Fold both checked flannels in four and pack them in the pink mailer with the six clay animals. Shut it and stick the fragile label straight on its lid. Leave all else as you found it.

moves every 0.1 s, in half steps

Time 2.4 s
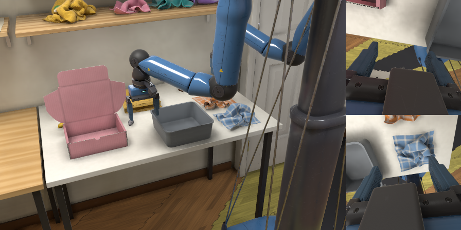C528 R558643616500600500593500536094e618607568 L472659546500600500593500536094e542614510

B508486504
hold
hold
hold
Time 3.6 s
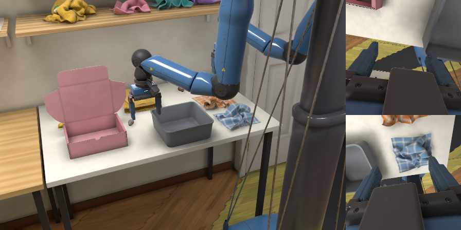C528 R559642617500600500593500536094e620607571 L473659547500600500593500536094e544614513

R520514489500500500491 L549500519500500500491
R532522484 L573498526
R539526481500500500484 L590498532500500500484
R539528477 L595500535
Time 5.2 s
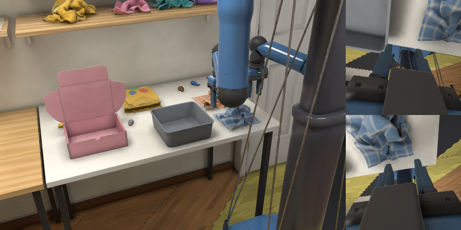C528 R592667599500600500593500536042e651614548 L551665576499600500593501536043e547613496

R532522481 L572530528501500498497
R525518485 L558526524
R518514490 L544520516
L523510509
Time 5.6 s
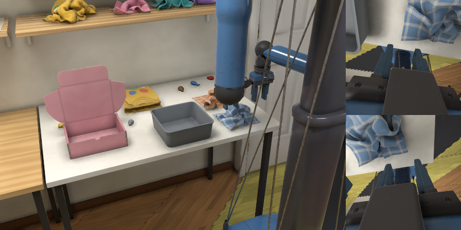C528 R597670596500600500593500536042e656613543 L562671580499600500593501536040e546614502

R503502499501500498497 L507502504
hold
hold
hold
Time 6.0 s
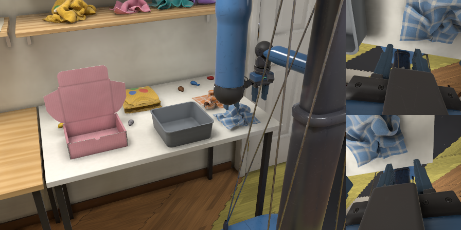C528 R597671596500600500593499536039e656613543 L563671581500600500593500536040e546614502

hold
hold
R497508498 L500500500500510500500
R496518495 L501500498498520499500
R492526493 L501502498498528499500
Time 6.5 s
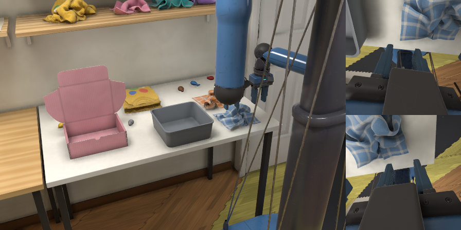C528 R596673596501600500593499536039e656613543 L563671580500600500597500526040e546614502

R491532492 L503504499500534500500
R491534492499500502500 L503504499500538500500
R492532493499500502497 L503506499500538500500
R494530494 L503508499500538500500
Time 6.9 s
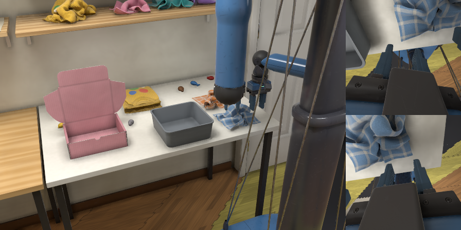C528 R594681594500600500593500536039e656614544 L563672580500600500600500498040e546614502

R493528496 L503510499500538500500
R495522497 L501510498500538500500
R497520498 L501512498500538500500
R498518499 L501514498500538500500
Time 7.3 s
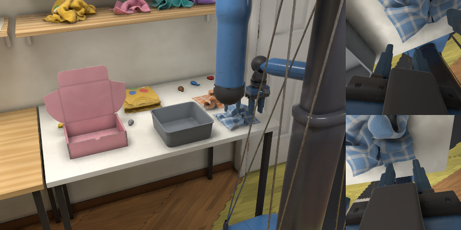C528 R593686594500600500593500536036e655614545 L564675580500600500595500468040e546614502

R500516500 L503514499500538500500
R500516500 L503514499500538500500
R501516498 L501516498500538500500
R501516498 L500516500500538500500
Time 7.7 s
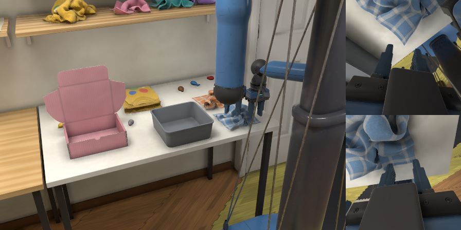C528 R593690593500600500593500536036e654614545 L564678580500600499581500442040e545614502

R500514500 L500518500500538500500
R500514500 L502518501500538500500
R500514500 L502518501500538500500
R500512500 L501518498500538500500
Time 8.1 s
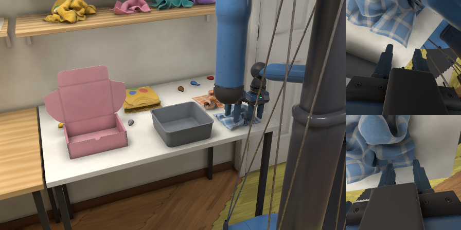C528 R593693593500600500593500536036e654614546 L564683580500600499561500421040e546614503

R500510500 L501520498500536500503
R500510500 L499522497500528500500
R500510500 L500522500502520501500
R500508500 L500526500
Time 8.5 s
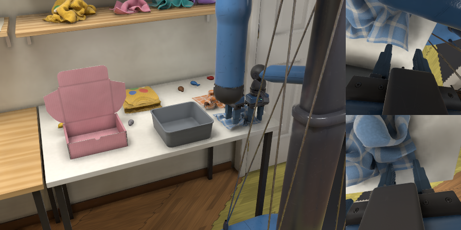C528 R593695593500600500593500536036e653614546 L564688580499600500544500410043e546614504

R500504500 L500530500500502500500
R500504500 L500532500
L500530500
L500524500
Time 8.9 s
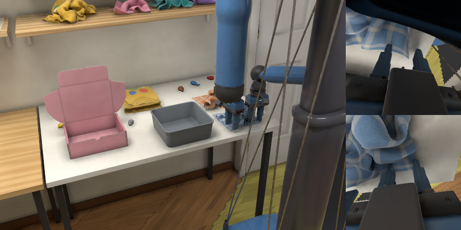C528 R593696593500600500593500536036e653614546 L564695580499600499544500410043e546614505

R500500500 L500518500
hold
hold
L500500500
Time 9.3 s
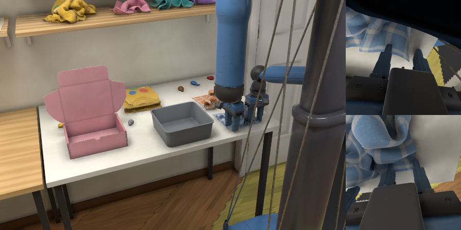C528 R593696593500600500593500536036e653614546 L564696580499600500544500410043e546614506

hold
hold
R500500500 L500500500
R500502500 L500502500
hold
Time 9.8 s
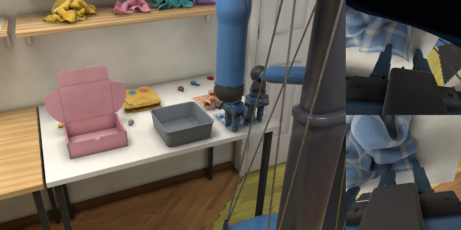C528 R593697593500600500593500536036e653614546 L564697580499600500544500410043e546614506

L500502500
R500500500 L500502500
R500502500 L500502500
L500502500
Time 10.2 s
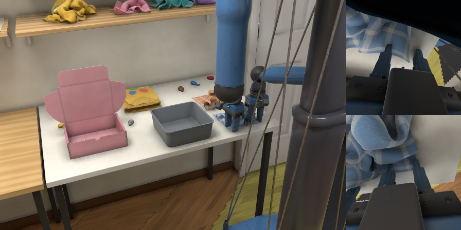C528 R593697593500600500593500536036e653614546 L564697580499600500544500410043e546614506

R500500500500500500495 L500502500500500500493
R500500500
hold
R500502500
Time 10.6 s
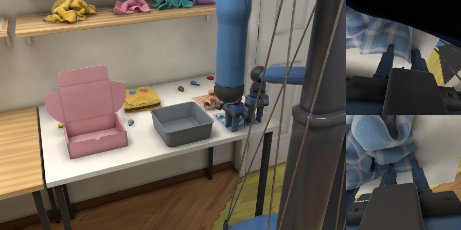C528 R593697594500600500593500536031e653614546 L564697580499600500544500410036e546614506

hold
L500502500
R500502500 L500504500
hold
hold
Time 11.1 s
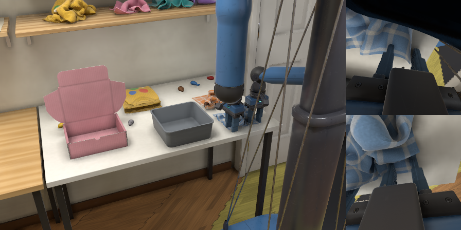C528 R593698594500600500593500536031e653614546 L564698580499600500544500410036e546614506

R501502498
hold
R500502500 L499504497
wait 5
R500504500
hold
R500502500
hold
hold
hold
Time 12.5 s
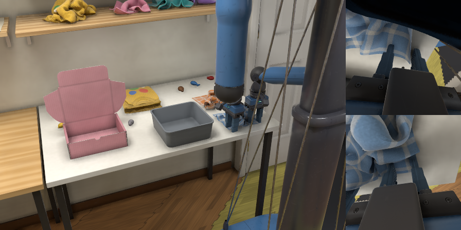C528 R593698593500600500593500536031e653614546 L564698580499600500544501410036e546614506

hold
hold
hold
R500504500
hold
R500502500
hold
hold
hold
R500504500
hold
R500502500
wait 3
R500504500
hold
hold
R500502500
hold
L499506497
hold
R500504500 L499504497
hold
hold
R500502500
hold
R500504500500500500495 L499504497498500499494
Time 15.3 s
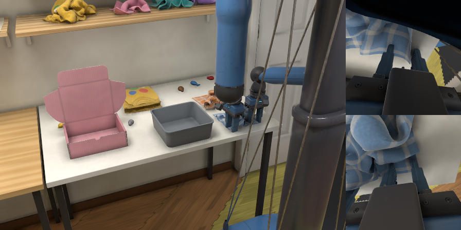C528 R593698593500600500593500536031e653614546 L564698580499600500544501410036e546614506

hold
hold
R500502500500500500497
hold
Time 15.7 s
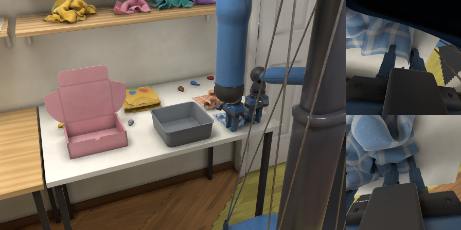C528 R593698593500600500593500536024e653614546 L564698580500600500544501410030e546614506

hold
hold
R500504500
hold
R502502501500500500503
hold
R500504500
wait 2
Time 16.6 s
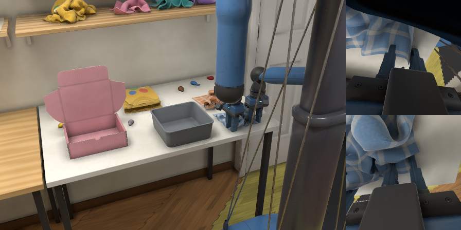C528 R593698594500600500593500536027e653614546 L564698580500600500544501410030e546614506

R500502500500500500497
hold
hold
R501504498
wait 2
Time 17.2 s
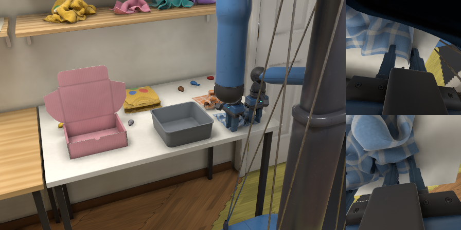C528 R593698593500600500593500536024e653614546 L564698580500600500544501410030e546614506

hold
R500502500498500499503
hold
R500504500
hold
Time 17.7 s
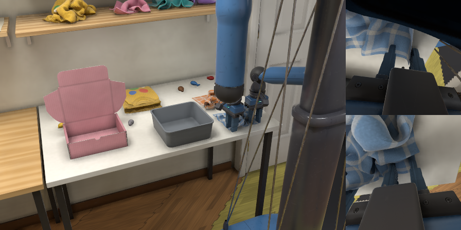C528 R593698593500600500593500536027e652614547 L564698580500600500544501410030e546614506

R503502499500500500497
hold
R500504500
hold
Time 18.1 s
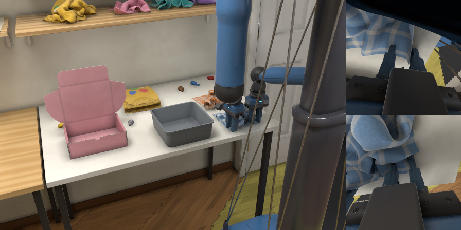C528 R593698593500600500593500536024e653614546 L564698580500600500544501410030e546614506

R500502500
hold
hold
R500502500500500500503
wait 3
R500502500500500500497
hold
hold
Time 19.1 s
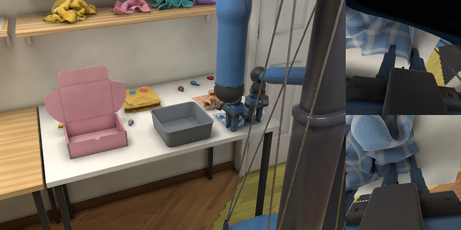C528 R593698593500600500593500536027e653614546 L564698580500600500544501410030e546614506

R500502500500500500509
hold
hold
hold
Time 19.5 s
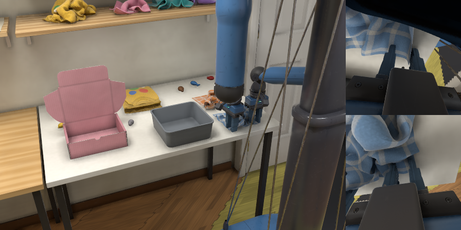C528 R593698593500600500593500536024e653614546 L564698580500600500544501410030e546614506

hold
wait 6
R500504500500500500495 L500506500498500499494
hold
R500502500 L499504497
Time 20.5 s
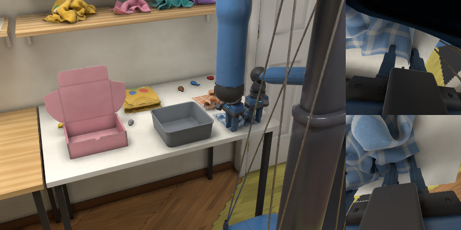C528 R593698593500600500593500536026e653614546 L564698580500600500544500410029e546614506

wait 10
L499506497
hold
hold
L499504497
hold
hold
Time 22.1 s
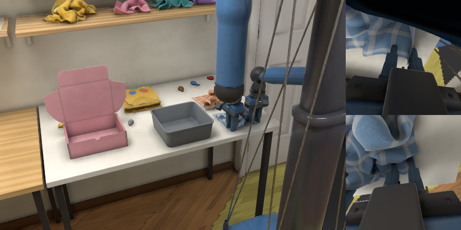C528 R593698593500600500593500536021e653614546 L564698580500600500544500410024e546614506

hold
hold
L501506498
hold
L499504497
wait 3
L499506497
hold
hold
L499504497
hold
hold
L499506497
hold
hold
L499504497
hold
hold
L499506497
hold
hold
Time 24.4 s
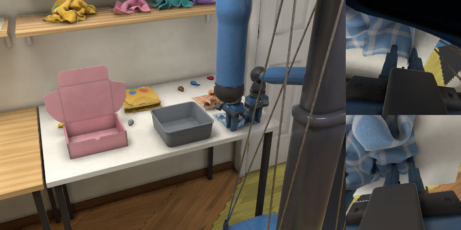C528 R593698593500600500593500536021e653614546 L564698580500600500544500410024e546614506

L499504497
hold
hold
L499506497
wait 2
L499504497
hold
R502502501500500500495 L498506499499500502494
hold
L499504497
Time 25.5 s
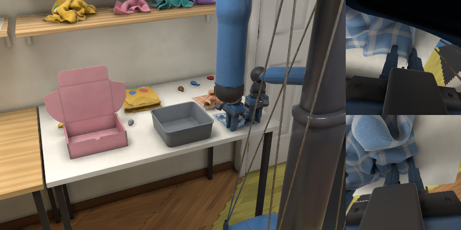C528 R593698594500600500593500536021e653614546 L564698580499600501544501410019e546614506

R500502500 L499504497498500499497
hold
hold
R500502500500500500495 L501506498498500499496
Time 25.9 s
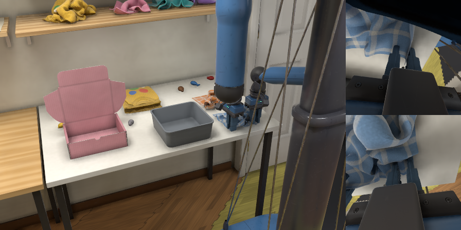C528 R593698594500600500593500536016e653614546 L564698580500600500544501410017e546614506

hold
R500502500500500500497 L498504499
hold
R500502500500500500497 L500504500499500502495
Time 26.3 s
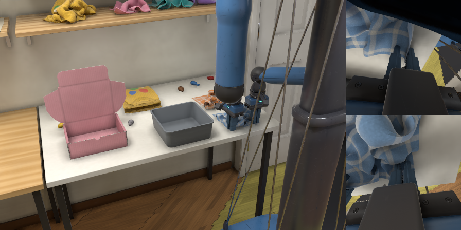C528 R593698593500600500593500536007e653614546 L564698580500600500544500410014e546614506

hold
R500504500500500500506
hold
R502502501 L500506500500500500497
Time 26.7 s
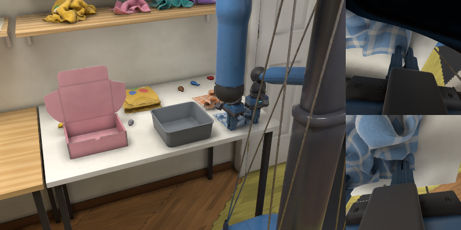C528 R593698593500600500593500536002e653614546 L564697580499600500544501410007e546614506

L500504500500500500506
R500502500 L499506497498500499500
hold
R500502500498500499495 L498506499500500500490
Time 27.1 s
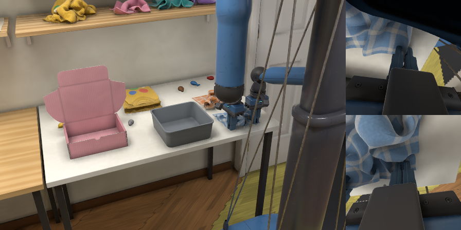C528 R593698593500600500593500536006e653614546 L564697580500600500544500410008e546614506

hold
hold
hold
L500506496
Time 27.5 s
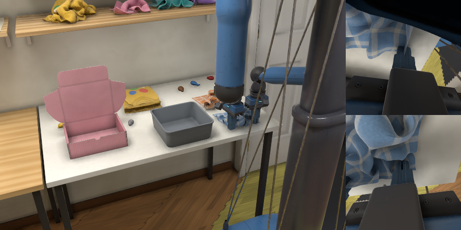C528 R593698593500600500593500536002e653614546 L564697580500600501544501410002e546614506

hold
hold
L499506497
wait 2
R502500501 L499502497497500501500
R503488502 L498490496497502501500
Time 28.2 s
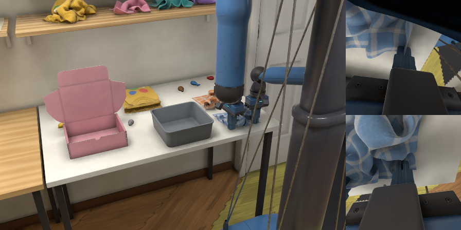C528 R593697593500600500593500536002e653614546 L564697580499600500544500410002e546614506

R506472501 L497476498
R506456501 L496458500498504499500
R508444502502500501500 L494444499498506499500
R512440503 L492440498
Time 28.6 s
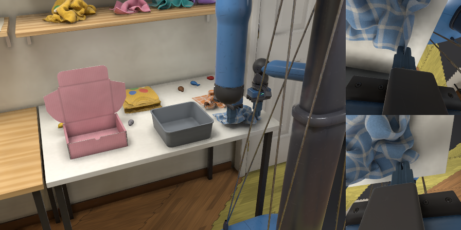C528 R595687594499600500593500536002e656614544 L563687579500600499541499409002e546614504

R512442503 L492442498500504500500
R513442505503500499500 L493442500503504502500
R512442507506500501500 L492442502507504504500
R514442508508500502500 L490442501507502504500
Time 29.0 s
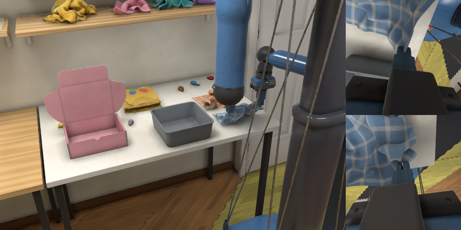C528 R598674595498600503593500536002e659613541 L561673579498600503538503408002e545613500

R515442506508500502500 L488442500508502502500
R514442508508500502500 L490442501508502502500
R514442508508500502500 L489442503507502504500
R511442509510500503500 L491442504507502504500
